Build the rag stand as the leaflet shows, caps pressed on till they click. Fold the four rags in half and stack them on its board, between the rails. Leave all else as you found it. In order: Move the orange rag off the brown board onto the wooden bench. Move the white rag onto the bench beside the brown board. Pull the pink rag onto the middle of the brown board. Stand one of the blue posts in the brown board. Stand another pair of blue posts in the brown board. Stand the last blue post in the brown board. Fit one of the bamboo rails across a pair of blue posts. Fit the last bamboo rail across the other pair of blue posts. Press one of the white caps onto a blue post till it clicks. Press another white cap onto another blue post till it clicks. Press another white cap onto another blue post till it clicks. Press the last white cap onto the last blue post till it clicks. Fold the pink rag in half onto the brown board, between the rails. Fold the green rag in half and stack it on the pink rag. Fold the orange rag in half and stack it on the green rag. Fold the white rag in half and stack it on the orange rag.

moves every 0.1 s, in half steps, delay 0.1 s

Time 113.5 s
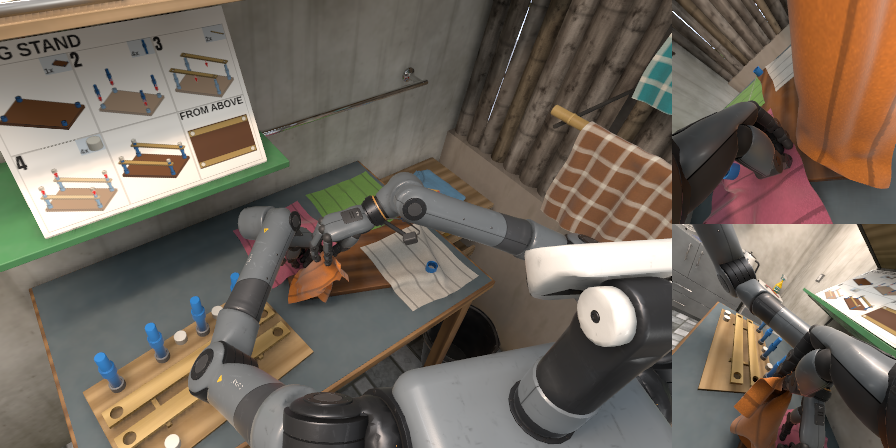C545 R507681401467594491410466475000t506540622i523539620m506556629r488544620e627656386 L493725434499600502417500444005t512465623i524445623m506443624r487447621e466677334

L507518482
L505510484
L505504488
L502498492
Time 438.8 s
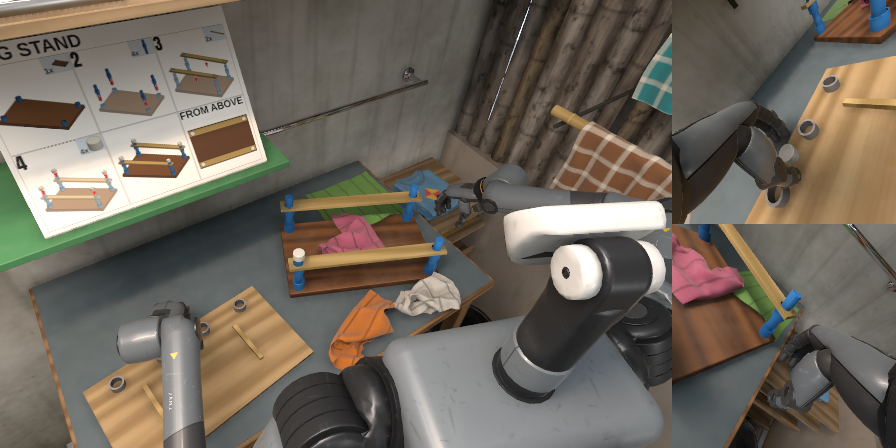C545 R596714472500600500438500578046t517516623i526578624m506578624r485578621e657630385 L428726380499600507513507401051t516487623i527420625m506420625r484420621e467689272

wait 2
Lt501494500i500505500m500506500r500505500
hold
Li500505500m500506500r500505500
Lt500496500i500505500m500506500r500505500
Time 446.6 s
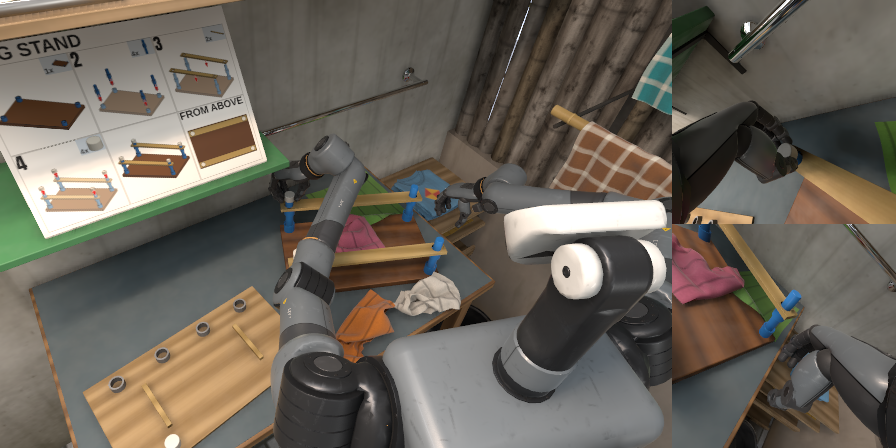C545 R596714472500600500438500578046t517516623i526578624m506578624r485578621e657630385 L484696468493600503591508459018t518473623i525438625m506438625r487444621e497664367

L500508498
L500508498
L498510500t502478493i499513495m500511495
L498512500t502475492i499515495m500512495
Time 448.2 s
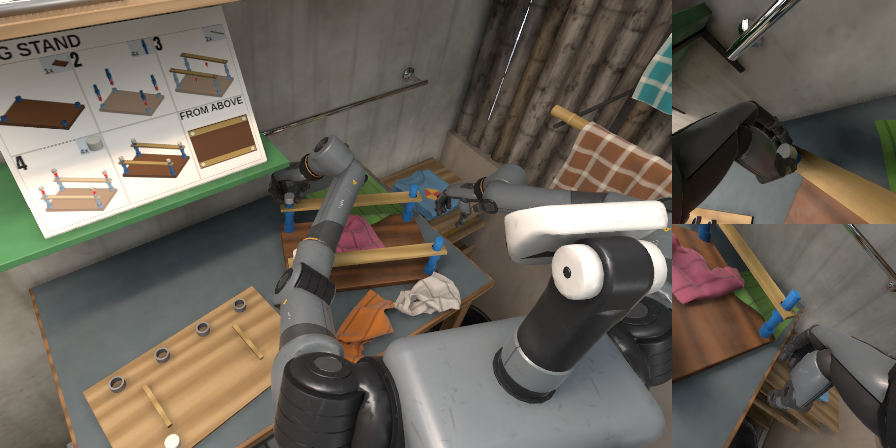C545 R596714472500600500438500578046t517516623i526578624m506578624r485578621e657630385 L483696468493600502591507459021t516474623i525437625m506437626r487444621e497664367

Lt500501500i500498500m500498499r500497500
Lt500503500i500497500m500497500r500496500
Lt500508500i501489500m500490500r499486500
Lt500512500i501486500m500486500r498481500
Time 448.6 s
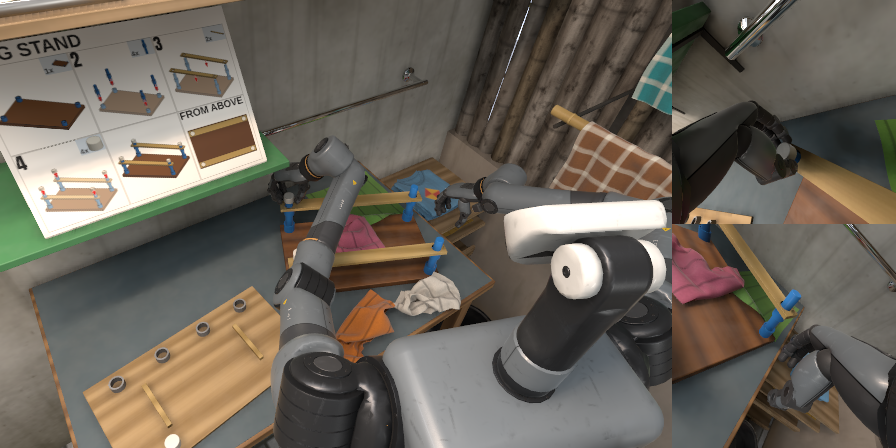C545 R596714472500600500438500578046t517516623i526578624m506578624r485578621e657630385 L483697468493600502591507459026t516477623i525434625m506433625r486440621e497664367

Lt500509500i501488500
Lr499490500
hold
hold
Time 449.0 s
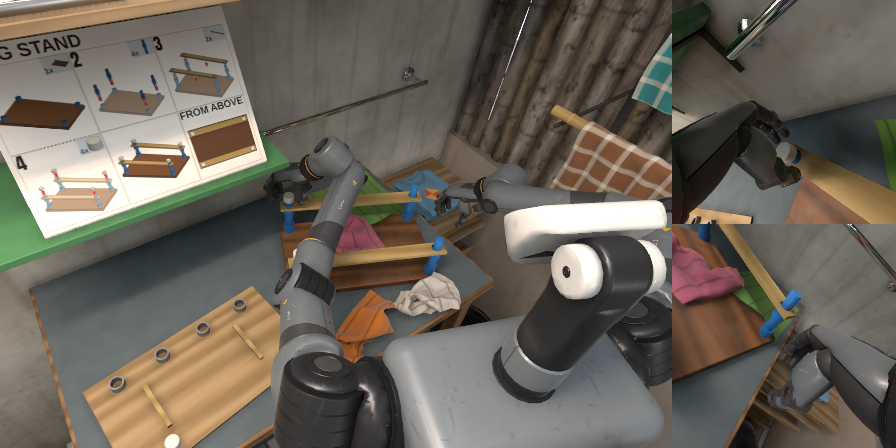C545 R596714472500600500438500578046t517516623i526578624m506578624r485578621e657630385 L483697468493600502591507459049t516487623i526421625m506421625r485421621e497664367

hold
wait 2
L500484500
L504466496
L515450485502500500500
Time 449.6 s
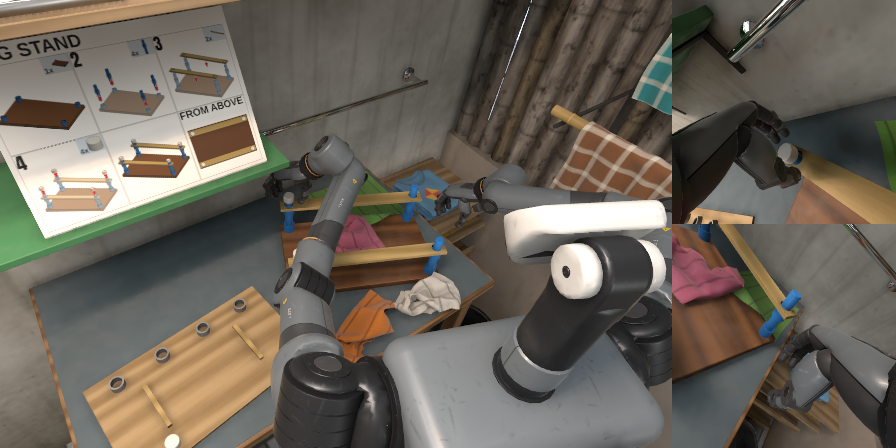C545 R596714472500600500438500578046t517516623i526578624m506578624r485578621e657630385 L484694468493600502591507459050t516487623i527421625m506420625r484420621e497664367

L528450472502502500500
L543464459500504500500
L551482447498506500500
L554492441498508500500
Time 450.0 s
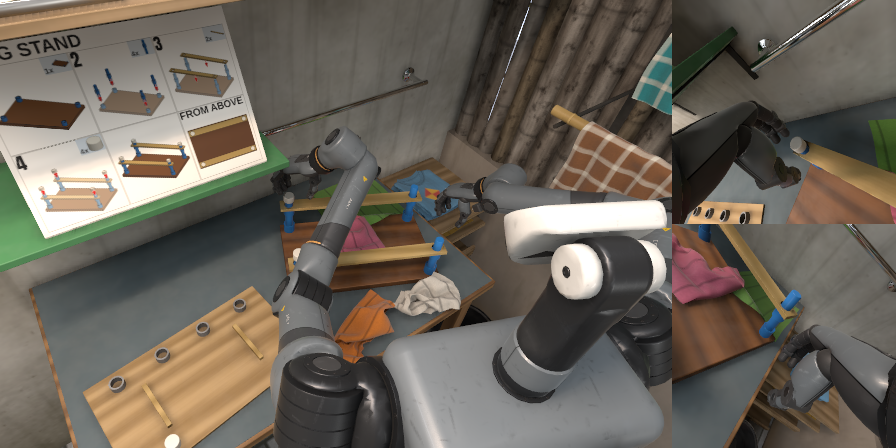C545 R596714472500600500438500578046t517516623i526578624m506578624r485578621e657630385 L491685461493600504590508457050t516487623i527420625m506420625r484420621e496667365

L548496437498510500500
L530498430498516500500
L509500424498520500500
L491502421498520500500e465550444
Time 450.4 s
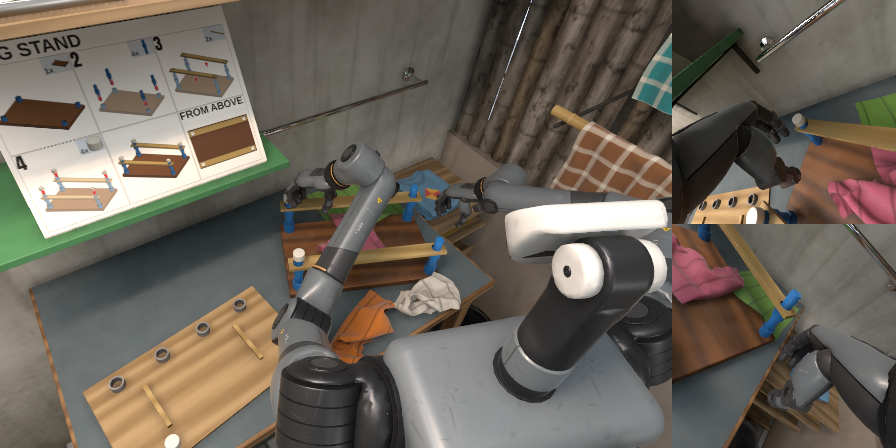C545 R596714472500600500438500578046t517516623i526578624m506578624r485578621e657630385 L499684447494600505585508448050t516487623i527420625m506420625r484420621e496678358

L483502419498522500500e460546441
L481502421498524500500e464542438
L483502421498522500500e468536436
L483502421498522500500
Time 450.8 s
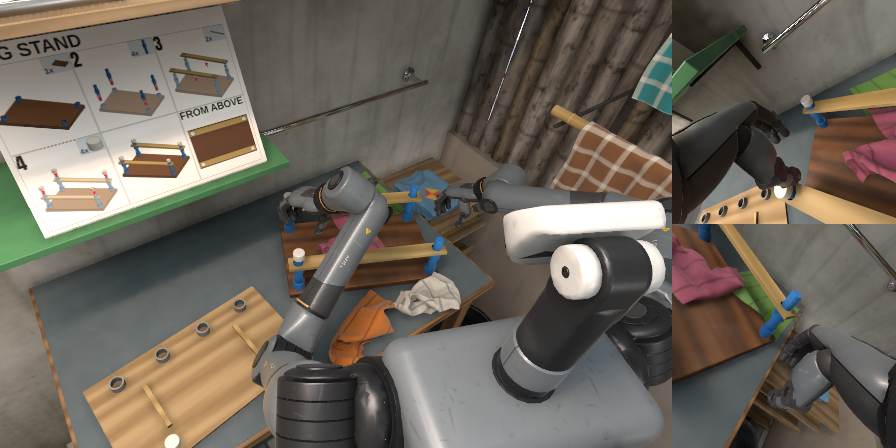C545 R596714472500600500438500578046t517516623i526578624m506578624r485578621e657630385 L495684430495600506576508435050t516487623i527420625m506420625r484420621e489688345

L481502421498524500500
L479502423498522500500
L475504424498520500500
L464512430498518500500
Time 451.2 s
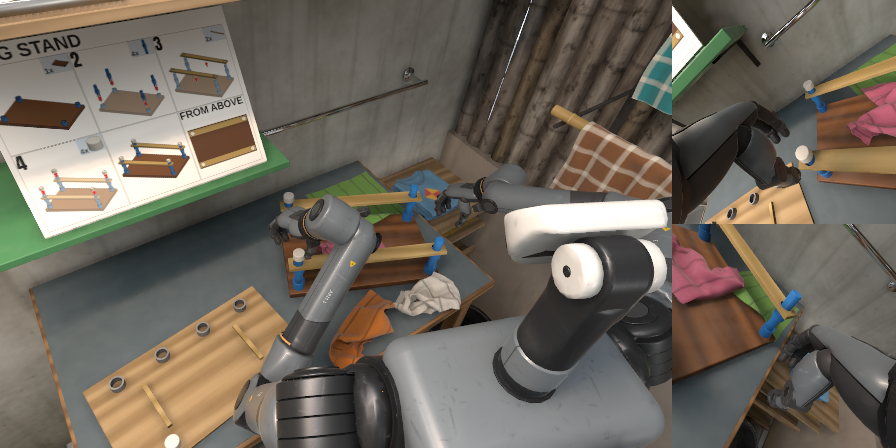C545 R596714472500600500438500578046t517516623i526578624m506578624r485578621e657630385 L491684413496600506564508423050t516487623i527420625m506420625r484420621e482695329

L454518439500516500500
L445522448500512502500
L441526454500508502500
L438528458500506500500
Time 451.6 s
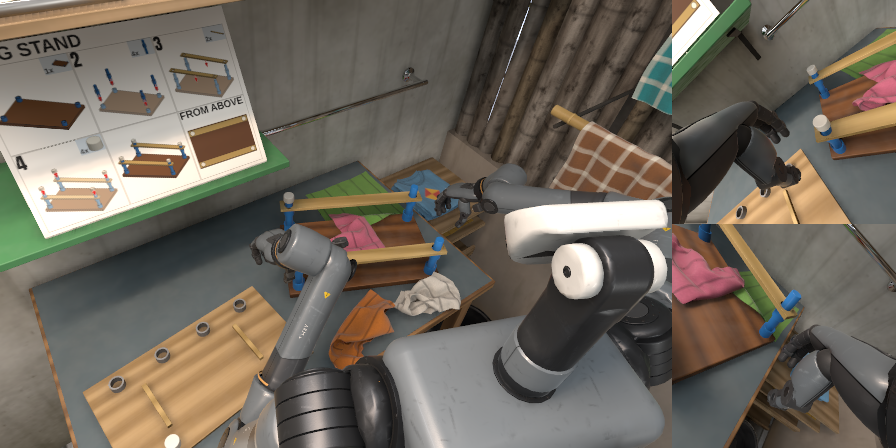C545 R596714472500600500438500578046t517516623i526578624m506578624r485578621e657630385 L481688400496600507555508417050t516487623i527420625m506420625r484420621e477699311

L438526458502506500500e483496417
L438526458502506502500
L440524460502506502500
L463514476
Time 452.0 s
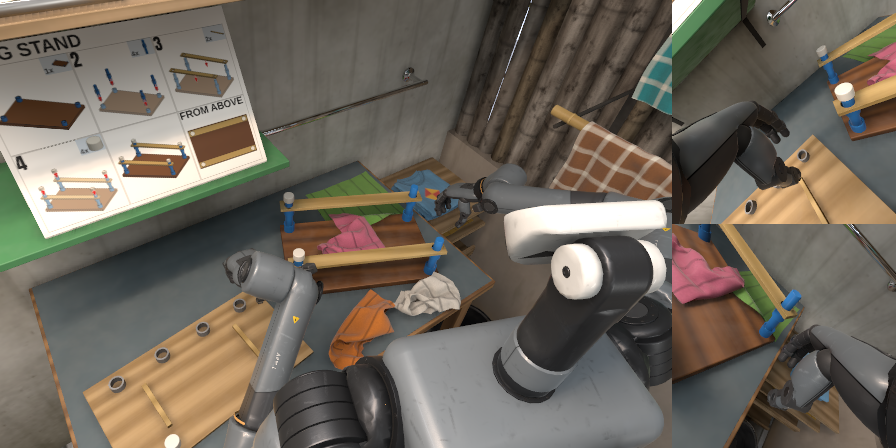C545 R596714472500600500438500578046t517516623i526578624m506578624r485578621e657630385 L467694391495600508551510414050t516487623i527420625m506420625r484420621e474698293

hold
L500500500500500500500
hold
L500500500
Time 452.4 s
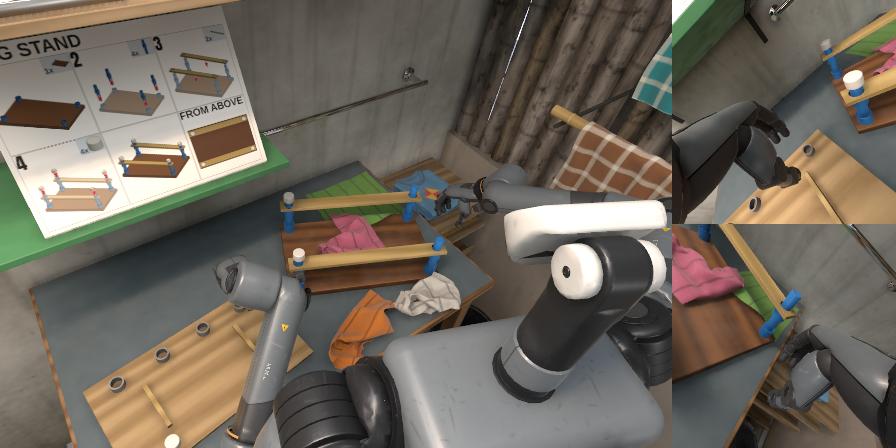C545 R596714472500600500438500578046t517516623i526578624m506578624r485578621e657630385 L464695389496600509550510414050t516487623i527420625m506420625r484420621e474697287

L496502498
L473512482500504500500
L450522467502506500500
L438526458502508502500
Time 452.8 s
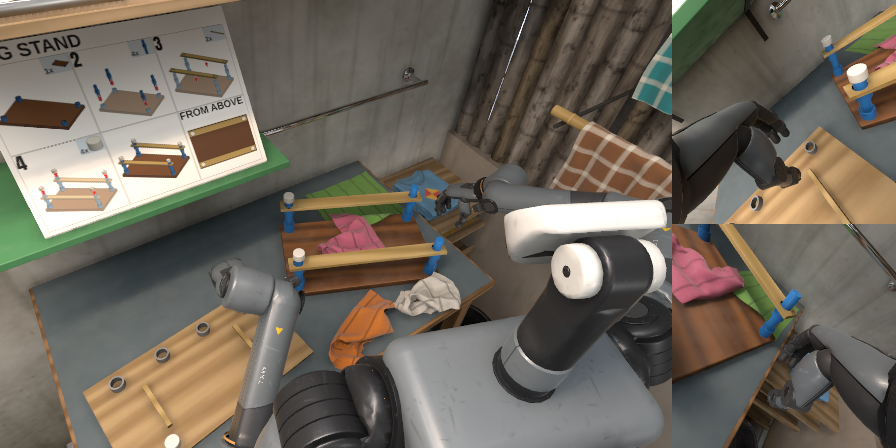C545 R596714473500600500438500578046t517516623i526578624m506578624r485578621e657630385 L460697386496600509548510413050t516487623i527420625m506420625r484420621e474697285

L437526456502508502500
L438526458502506500500
L438526460502506500500
L438528458502506502500
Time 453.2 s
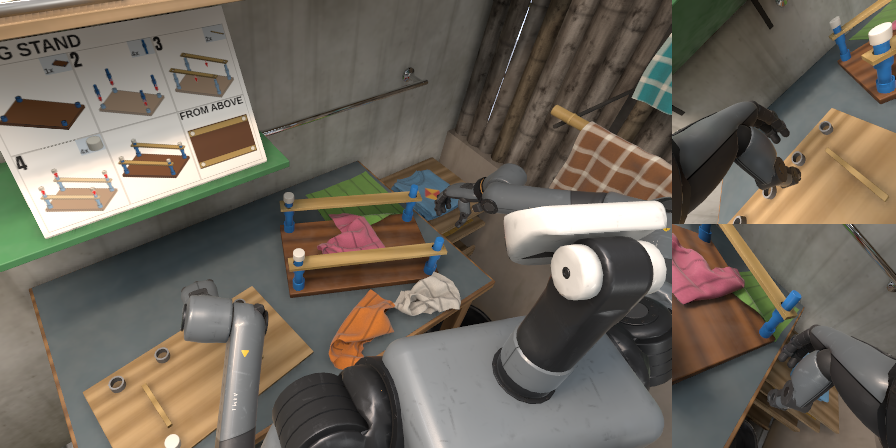C545 R596714472500600500438500578046t517516623i526578624m506578624r485578621e657630385 L445704376496599511543512410050t516487623i527420625m506420625r484420621e477692268

L437528458502506502500
L438526458502506502500
L441526456502508502500
L449526447502506500500
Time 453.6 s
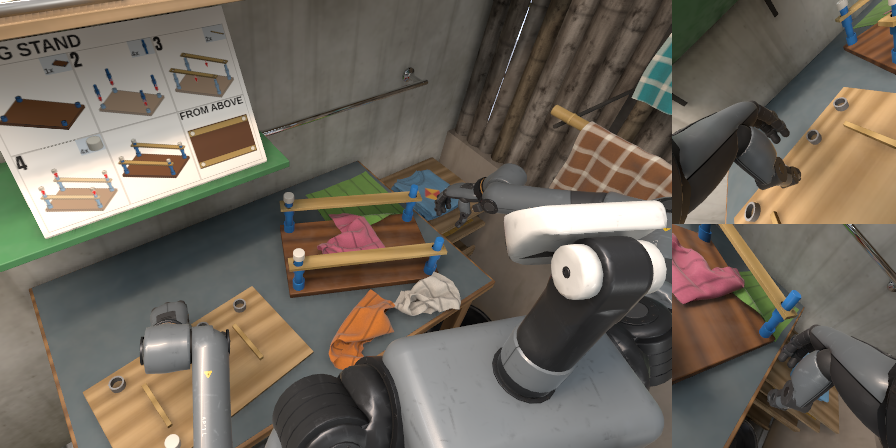C545 R596714472500600500438500578046t517516623i526578624m506578624r485578621e657630385 L433709368495599512538513409050t516487623i527420625m506420625r484420621e478689262

L464524438502504500500
L481520427500504500500
L497516424500504500500
L505514422
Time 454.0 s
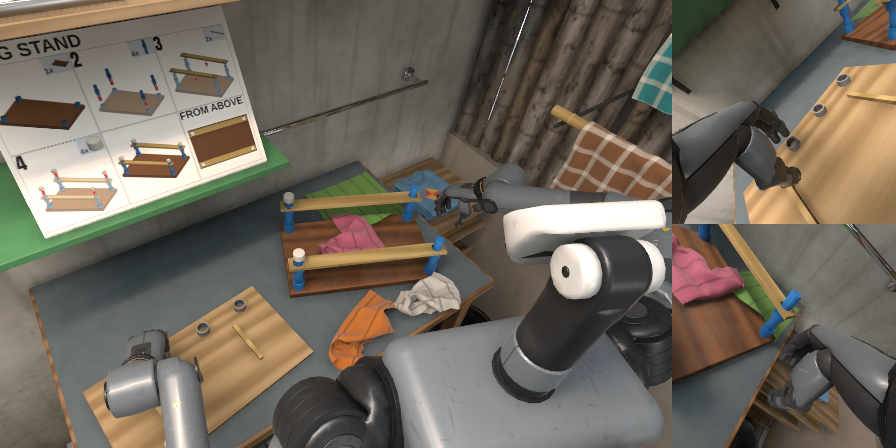C545 R596714472500600500438500578046t517516623i526578624m506578624r485578621e657630385 L427714354496599513534514407050t516487623i527420625m506420625r484420621e481683251

L507514422500502500500
L505516422
L505516422500502500500
L505514422e556478473
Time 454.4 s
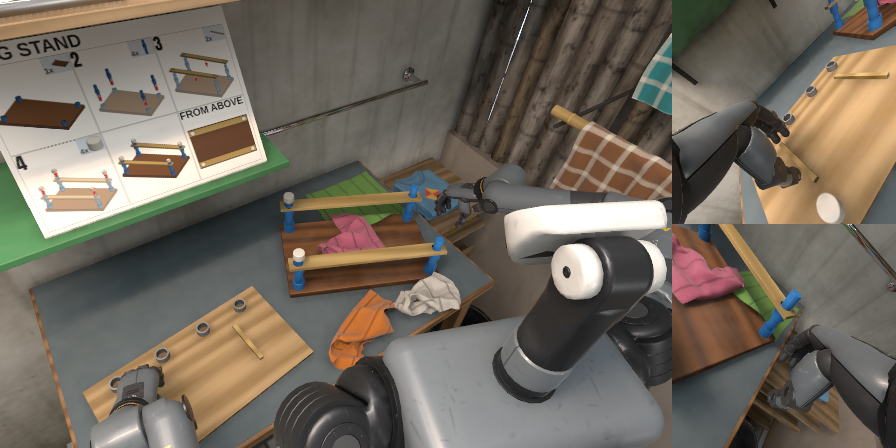C545 R596714472500600500438500578046t517516623i526578624m506578624r485578621e657630385 L428717336495599514533514407050t516487623i527420625m506420625r484420621e492675240

L503514424500502500500e566502494
L504514430498504500500e560506502
L504512440e542494495
L503510456
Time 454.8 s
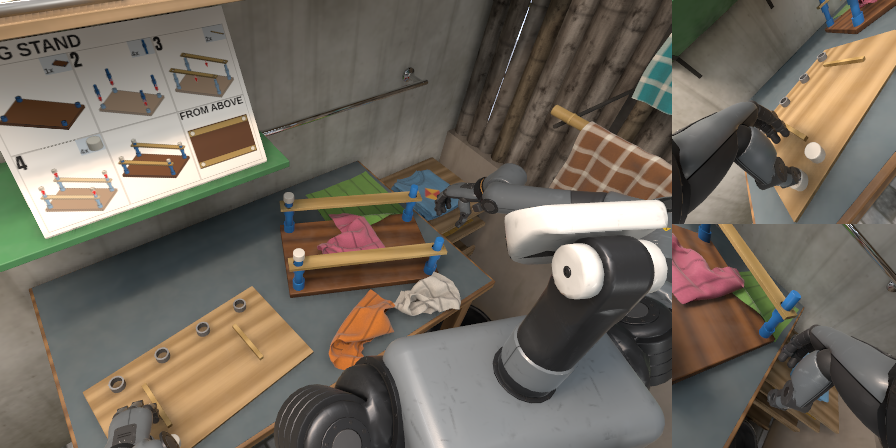C545 R596714472500600500438500578046t517516623i526578624m506578624r485578621e657630385 L429720321495599514531514406050t516487623i527420625m506420625r484420621e505673236

L502506468
L501502484
hold
hold
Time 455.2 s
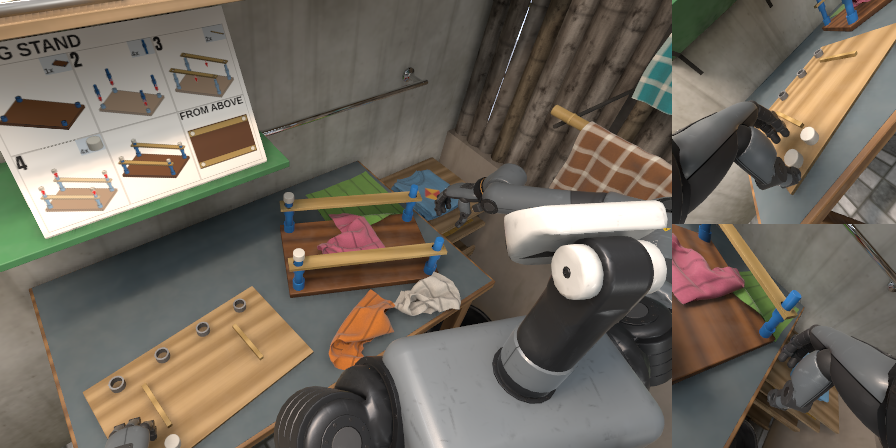C545 R596714472500600500438500578046t517516623i526578624m506578624r485578621e657630385 L430721315496599513531514406050t516487623i527420625m506420625r484420621e509670235

L500502500
L500504500
L498508500
L498510502
L498510502500502500500
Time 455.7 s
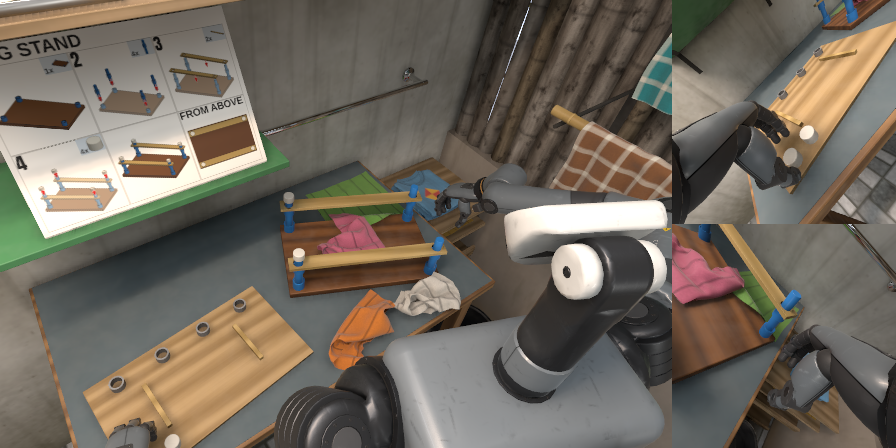C545 R596714472500600500438500578046t517516623i526578624m506578624r485578621e657630385 L429722315496599513531514406050t516487623i527420625m506420625r484420621e509671235

L498512500
L498512500
L498510502
L498510502
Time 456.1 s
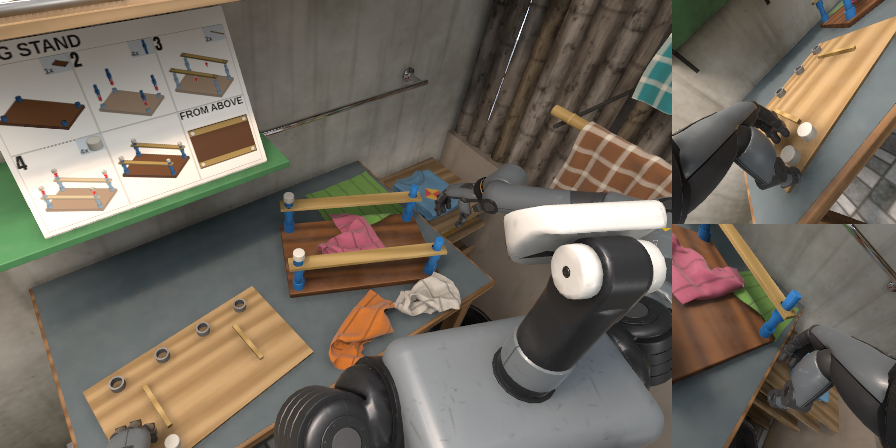C545 R596714472500600500438500578046t517516623i526578624m506578624r485578621e657630385 L429725315496599513530514406050t516487623i527420625m506420625r484420621e508671235

L498508500
L498504500
L500502500
hold
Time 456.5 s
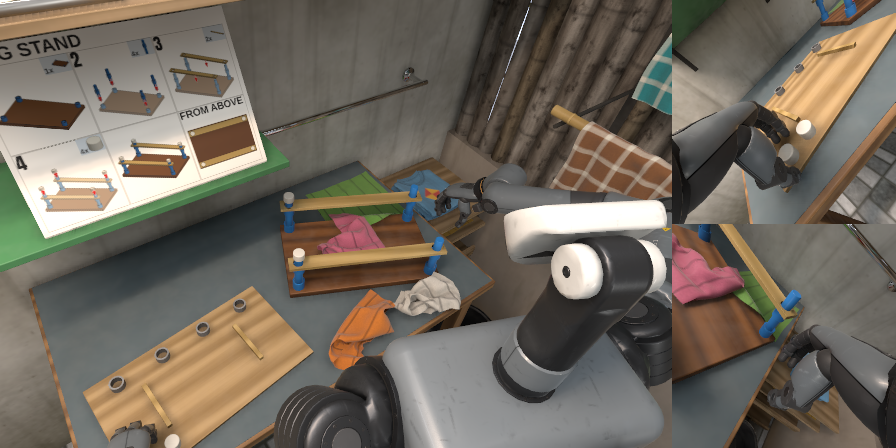C545 R596714472500600500438500578046t517516623i526578624m506578624r485578621e657630385 L429726315496599513530514406050t516487623i527420625m506420625r484420621e508672236

hold
Lt500497500i500502500m500503500r500502500
Lt500494500i500505500m500506500r500505500
Li499506500
Lt501500500i499506500m500506500r500505500
Li499506500m500506500r500505500
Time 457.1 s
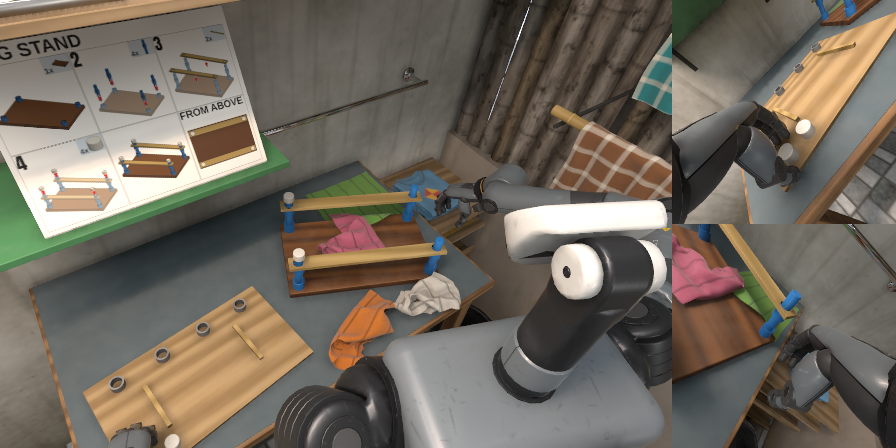C545 R596714472500600500438500578046t517516623i526578624m506578624r485578621e657630385 L429726315496599513530514406043t516485624i526425625m506425625r485424621e508672236

Lt500501500i499506500m500506500r500505500
Li499506500m500506500r500505500
Li499506500m500506500r500505500
Li499506500m500506500r500505500
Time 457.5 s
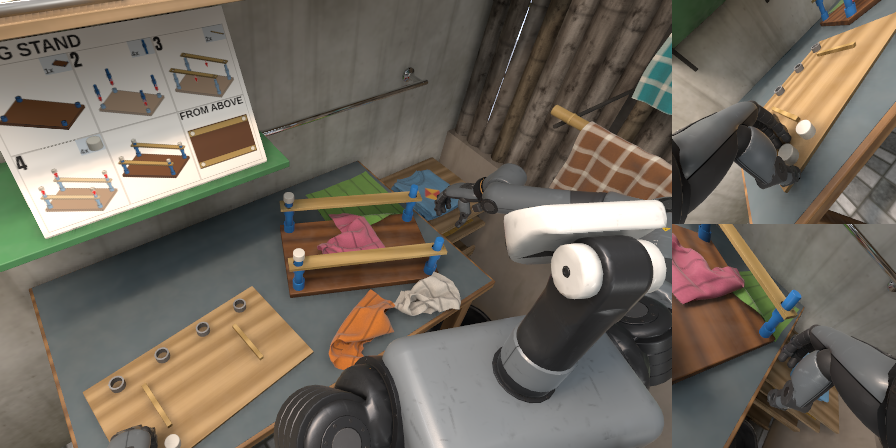C545 R596714472500600500438500578046t517516623i526578624m506578624r485578621e657630385 L429726315496599513530514406037t517486624i525432625m506433625r485430621e508672236

Li499507500m500506500r500505500
Li499507500m500506500r500505500
Li499507499m500506499r500505500
Li499507499m500506499r500505500
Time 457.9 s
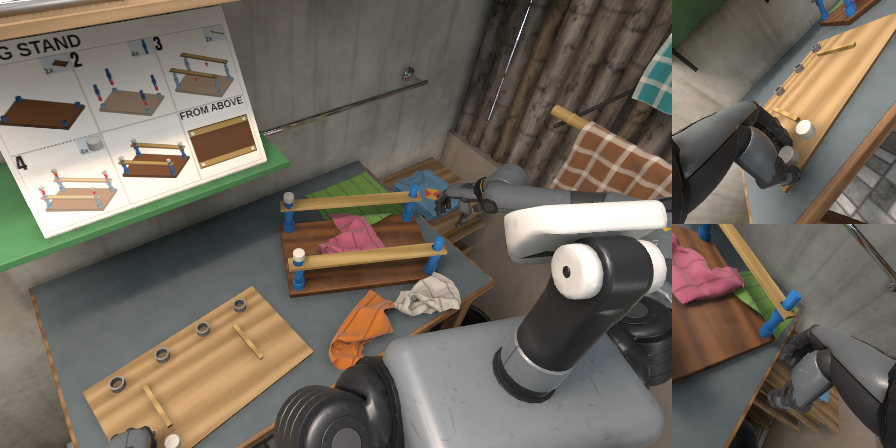C545 R596714472500600500438500578046t517516623i526578624m506578624r485578621e657630385 L429726315496599513530514406029t517485624i525440625m506440625r486436621e508672236

Li499506500m500506500r500505500
Lr500506500
Lt501486499i500504498m500501499r501509500
Lt502474495i499509495m500503497
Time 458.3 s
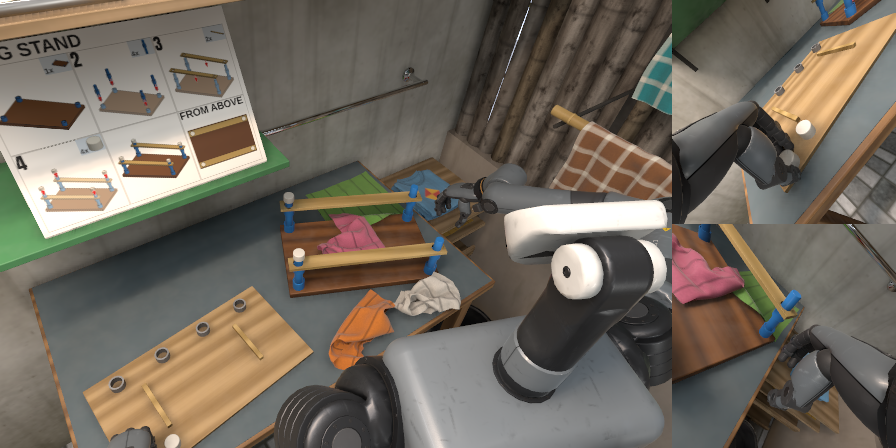C545 R596714472500600500438500578046t517516623i526578624m506578624r485578621e657630385 L429726315496599513530514406023t517486624i524447625m506447625r486442621e508672236

Lt503465490i499514492m500506495
Lt502468491m500508496
Lt502474494i499514494m500510496r500503500
Lt502478495i499513495
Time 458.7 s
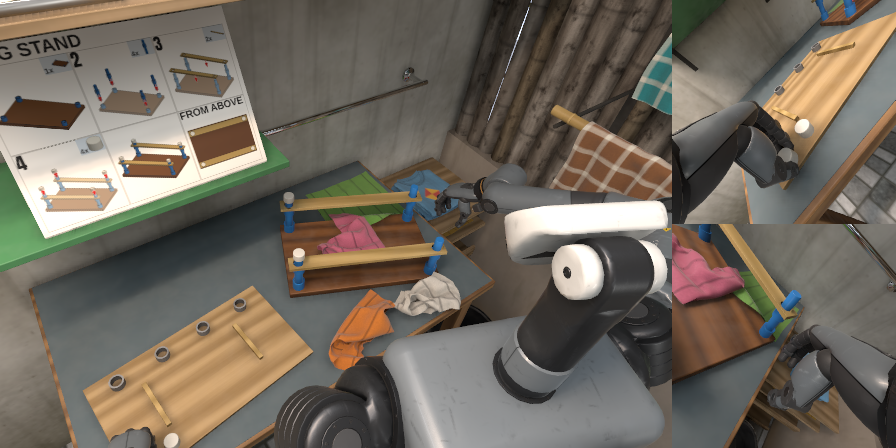C545 R596714472500600500438500578046t517516623i526578624m506578624r485578621e657630385 L429726315496599513530514406018t517480623i524447624m506444624r487450621e508672236

hold
hold
L498482502
L498464508
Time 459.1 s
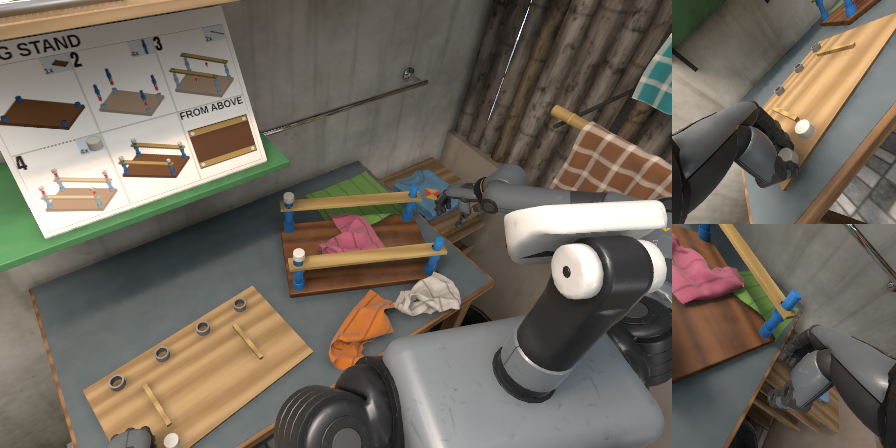C545 R596714472500600500438500578046t517516623i526578624m506578624r485578621e657630385 L429726315496599513530514406018t517480623i524447625m506444625r487452621e508672236

L498456530e491522515
L497458556e480542531
L496464572e462538532
L497472580e450530531
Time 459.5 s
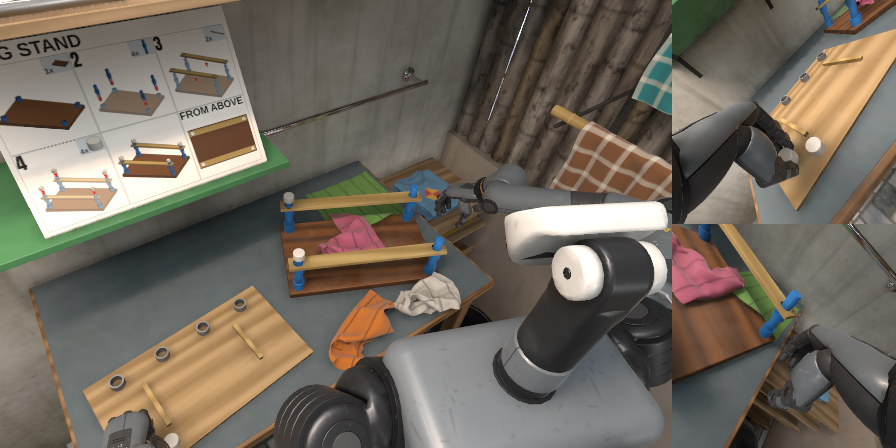C545 R596714472500600500438500578046t517516623i526578624m506578624r485578621e657630385 L428718322496599513530514406018t517480623i524447625m506445625r487452621e505676239

L497476580e448530533
L497476582e445530539
L497476582
L499476580
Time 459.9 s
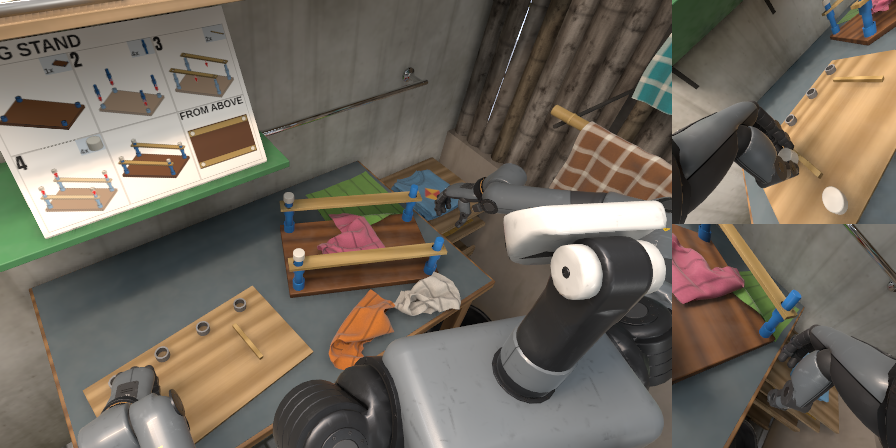C545 R596714472500600500438500578046t517516623i526578624m506578624r485578621e657630385 L427712339496599513530514406018t517480623i524447625m506445625r487452621e494683246

L505476578500502500500
L517474575
L536472564502504500500
L553470555502506500500
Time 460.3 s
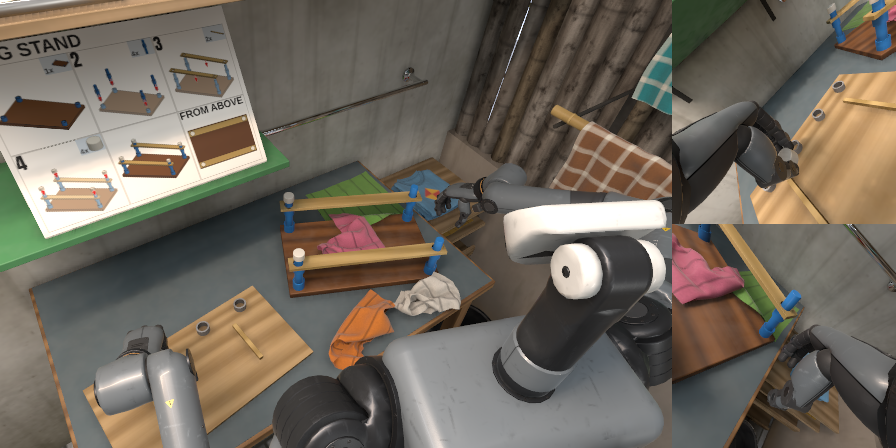C545 R596714472500600500438500578046t517516623i526578624m506578624r485578621e657630385 L428707357496599513529513405018t517480623i524447625m506445625r487452621e482687256

L563470548500506500500
L563472544500506500500t502476494m500512494
L546480533502506500500t503473493i499515494
L529488520t503470492i499516493m500513493
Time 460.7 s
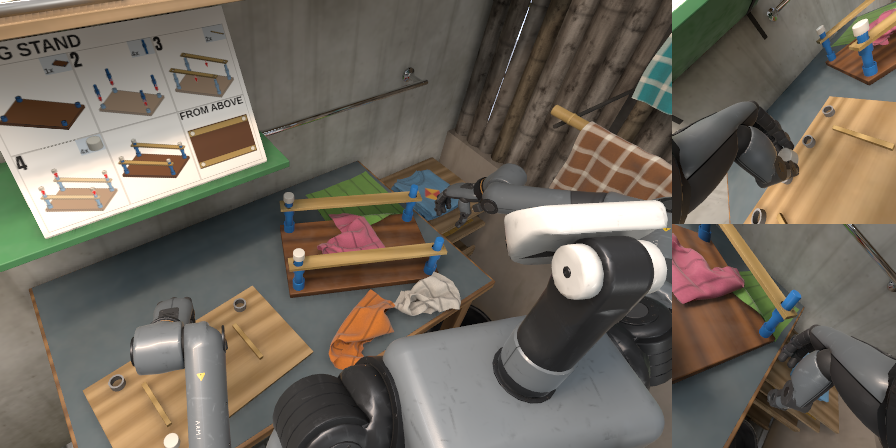C545 R596714472500600500438500578046t517516623i526578624m506578624r485578621e657630385 L441700368497599513525514404018t517480623i524447625m506445625r487452621e478690262

L521490513500502500500t503472492e501510518
L519490513500502500500t502477495i499512495m500511494e506516524
L509486515502500502500e552550567
L511488515502502502500e616582630
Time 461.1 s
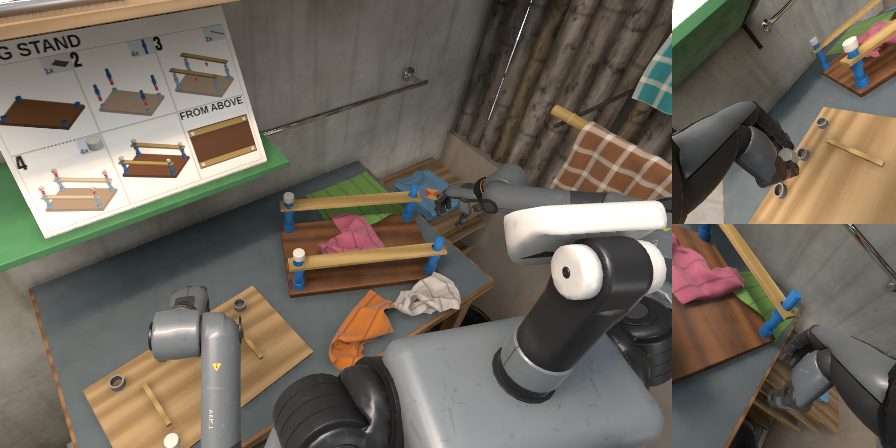C545 R596714472500600500438500578046t517516623i526578624m506578624r485578621e657630385 L446698372497599514523514404018t517480623i524448625m506445625r487452621e478692266

L531488522500504500500t502475494e655572678
L548484531498506500500t503472493i499514494m500512494e645534677
L558480536496506500500t503468490i499516492m500513493e606502635
L560476538496506500500e561490582
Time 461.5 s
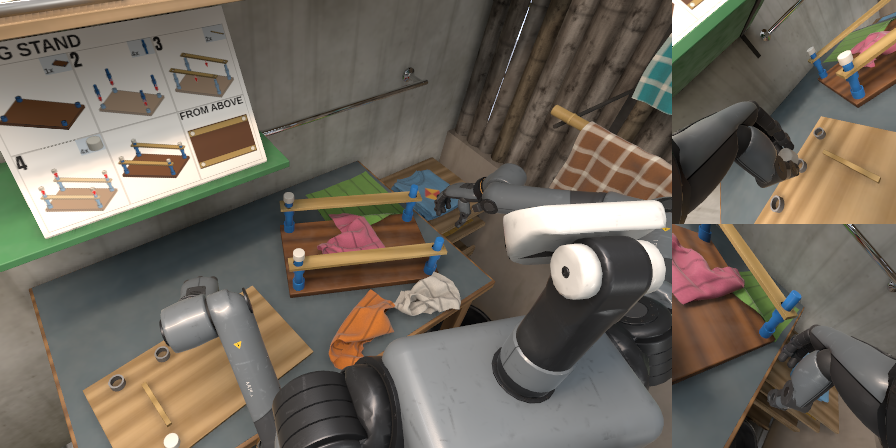C545 R596714473500600500438500578046t517516623i526578624m506578624r485578621e657630385 L452695377497599515521516403018t517481624i524448625m506445625r487452621e506705298

L562472542498506500500t503471492i499514494m500512494e520494537
L563472544500506500500t503470491i499515493m500513493e484502505
L565472546500508500500t503469491i499516493e460504496
L565478548500508500500e448504497
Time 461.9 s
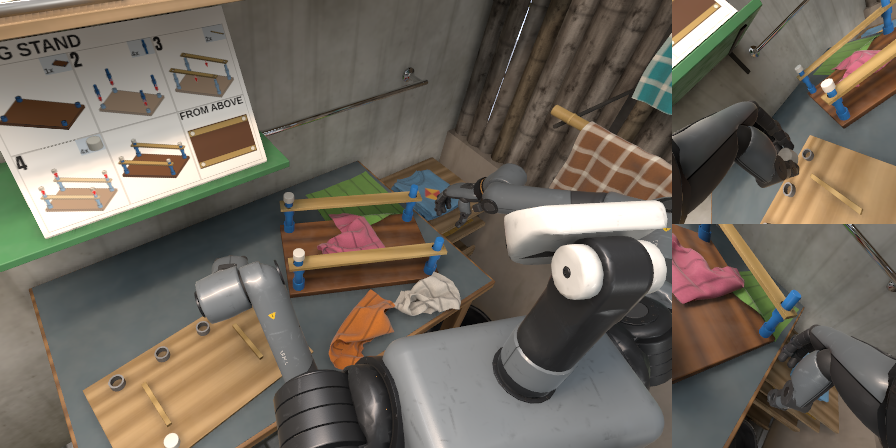C545 R596714472500600500438500578046t517516623i526578624m506578624r485578621e657630385 L466689386498599514517514402017t517480623i524447625m506445625r487452621e512704308

L565484550500508498500m500514493e446502501
L567490550500510498500e443498506
L561494548500510498500e447496509
L536500530e468496506
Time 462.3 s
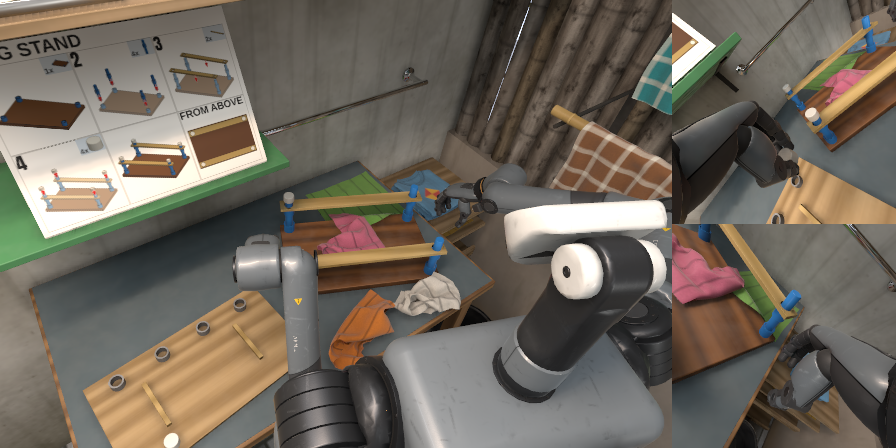C545 R596714472500600500438500578046t517516623i526578624m506578624r485578621e657630385 L480685397498599514511514402017t517480623i524448625m506445625r487452621e501704309

L511500511
Lt502472492i499514493m500513493
Lt501478495i499511495m500512494
hold
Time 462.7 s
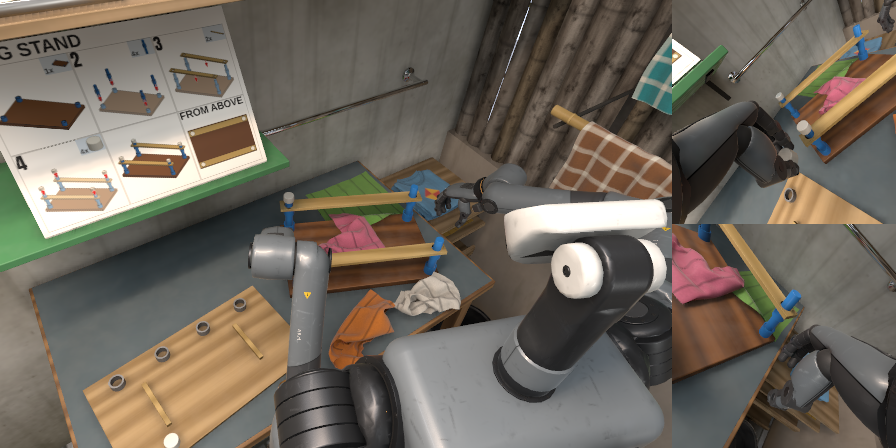C545 R596714472500600500438500578046t517516623i526578624m506578624r485578621e657630385 L485685401499599514508514401017t517480623i524448625m506445625r487452621e496704310

L500500500i499511496
L515500513500502500500e486498505
L540500535500506500500e463494516
L559500550500510500500e448488529
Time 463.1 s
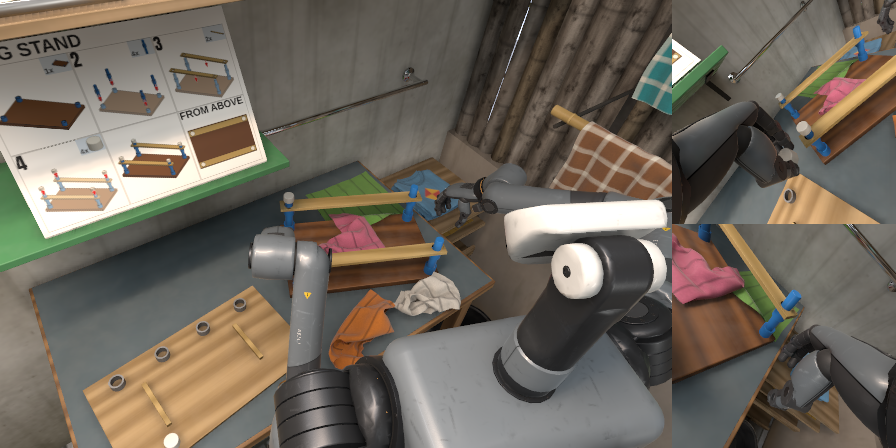C545 R596714472500600500438500578046t517516623i526578624m506578624r485578621e657630385 L486685402499599514508514401018t517481624i524447625m506445625r487452621e495704310

L565500556500510500500t502475494i499512495e454484537
L565500556500510500500e465482544
L563500554502510500500t502472493i499513494m500513493e485484547
L565500554502510500500t502469491i499515493
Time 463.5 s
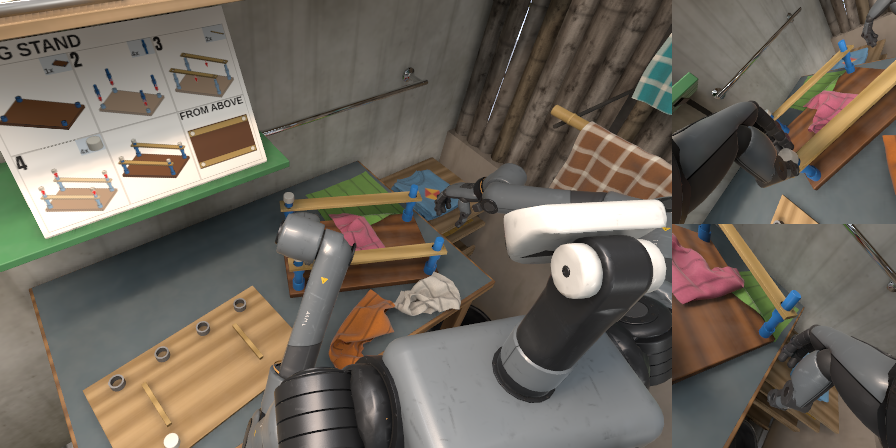C545 R596714472500600500438500578046t517516623i526578624m506578624r485578621e657630385 L499685414500599513501513401018t517481624i524448625m506445625r487452621e486700318

L565500554500510498500t502468491i499515493m500514493e509484551
L565498556500510498500m500514492e493476552
L563500554502510500500e493474552
L561500554502510500500e507478551
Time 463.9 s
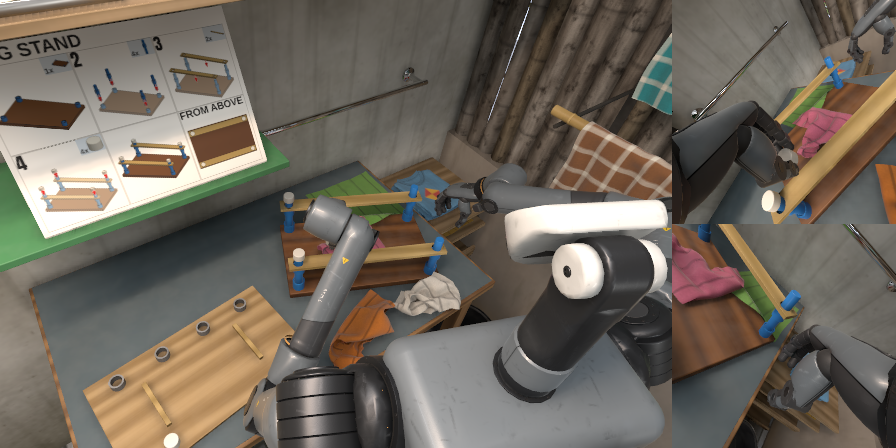C545 R596714472500600500438500578046t517516623i526578624m506578624r485578621e657630385 L513685426501599513493513401017t516480624i524448625m506445625r487452621e486696330

L563500554500510498500e503472552
L565498554500510498500e501466554
L565498554502510500500e507466553
L565500554502510500500e505462552
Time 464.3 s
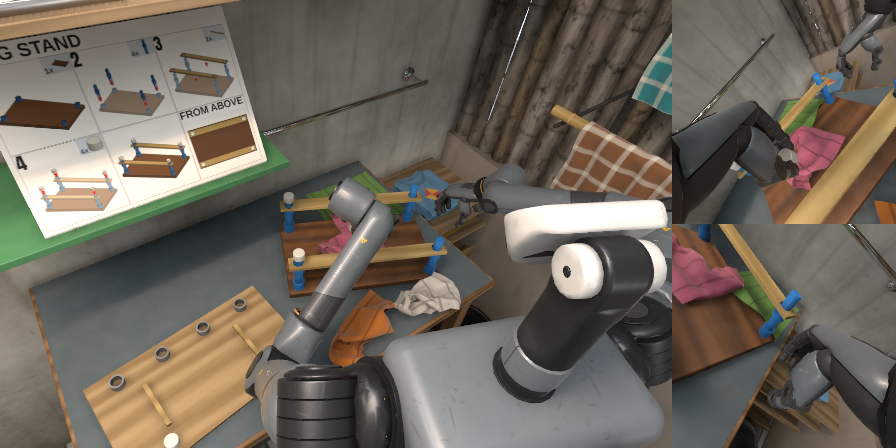C545 R596714472500600500438500578046t517516623i526578624m506578624r485578621e657630385 L527685438502599513486513402017t516480624i524448625m506445625r487452621e486690342

L565500554502510498500e505458552
L563498556502510498500e505452554
L563498556502510498500e513450553
L563500556502510498500e515444551
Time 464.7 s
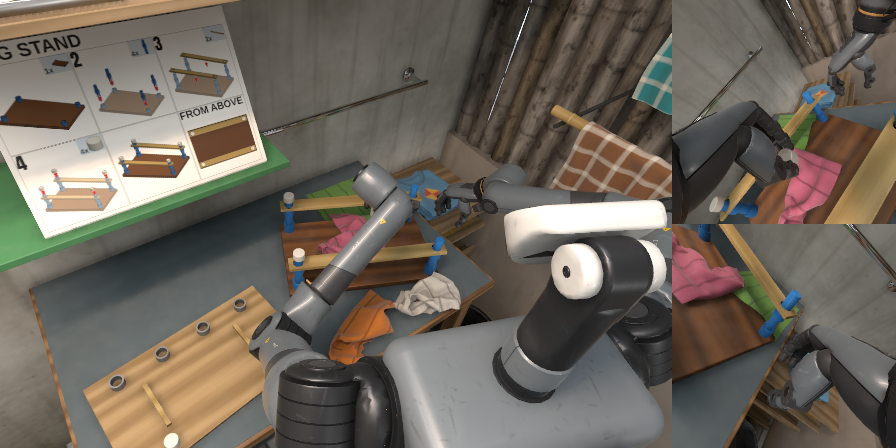C545 R596714472500600500438500578046t517516623i526578624m506578624r485578621e657630385 L541685450503599513479514403017t516480624i524448625m506445625r487452621e488680354

L563500556500510498500e515436551
L559502558500508500500e519430551
L554504562502506498500e531432548
L550504567502506498500t504468491i499514494
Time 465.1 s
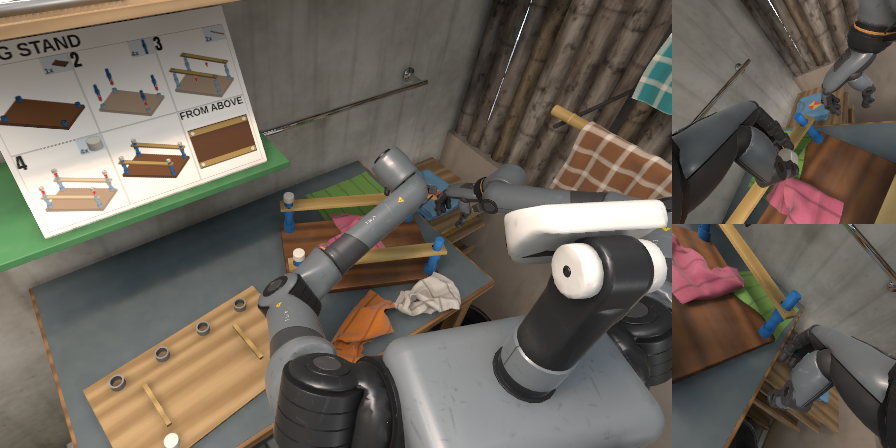C545 R596714472500600500438500578046t517516623i526578624m506578624r485578621e657630385 L554686462503599513472513405017t516480624i524448624m506445625r487452621e492666365

L550504571502506498500
L548506565502506498500
L543508557
L533510546502502500500e588436509
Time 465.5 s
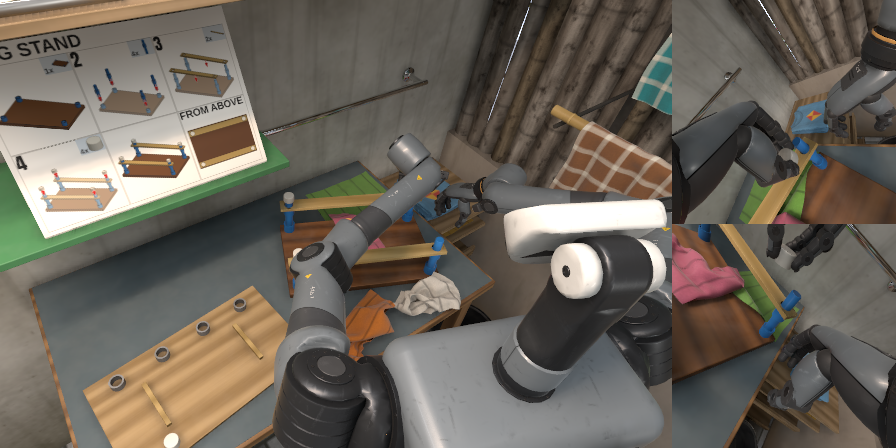C545 R596714472500600500438500578046t517516623i526578624m506578624r485578621e657630385 L565687477505599512468513406017t517480624i524448625m506445625r487452621e507653373

L524510534e588436500
L509504523e573452491
Le539478490
L500498504
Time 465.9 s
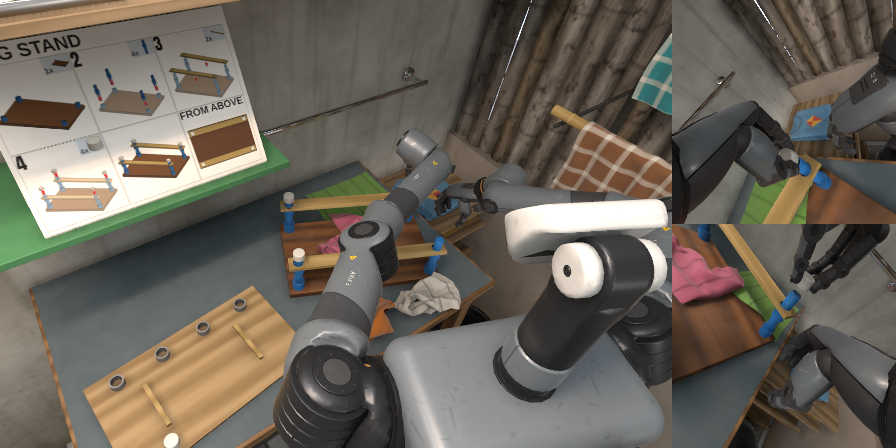C545 R596714472500600500438500578046t517516623i526578624m506578624r485578621e657630385 L570689485504599512467513407017t517480624i524448625m506445625r487452621e525640373

Lt502475494i499511495m500513493
L500500500502500500500t501477495i499510496
Lm500512493
hold
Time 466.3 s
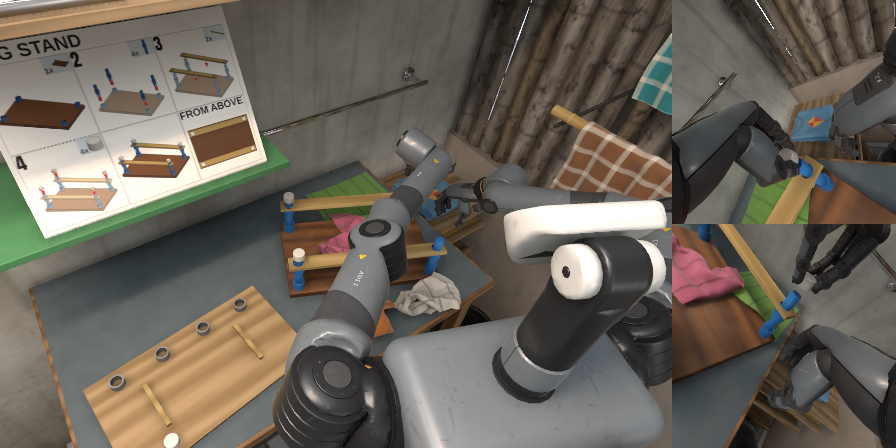C545 R596714472500600500438500578046t517516623i526578624m506578624r485578621e657630385 L570689485505599513467514407018t517480624i524447625m506445625r487452621e527639373

hold
L502502498
L502506500e508490502
L496508502e512482501
